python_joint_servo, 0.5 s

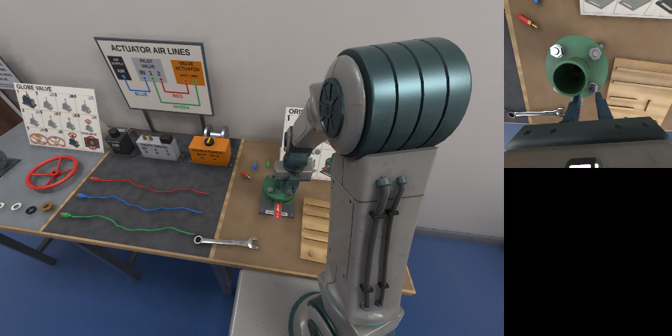R joints -30 18 -18 126 9 37 -2, 436 98 153, 0 1 -100, 14 -99 -1, 27. Torso joints 534. Base. Camera 1 161 741, 65 10 -75, 14 -99 0
arm.servo_j([-0.526, 0.310, -0.310, 2.202, 0.165, 0.645, -0.044])
arm.gripper.move(0.027)
torso.move(0.534)
base.move(0.000, 0.000, 0.000)

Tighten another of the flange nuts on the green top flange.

arm.servo_j([-0.753, 0.332, -0.442, 2.176, 0.234, 0.679, 0.774])
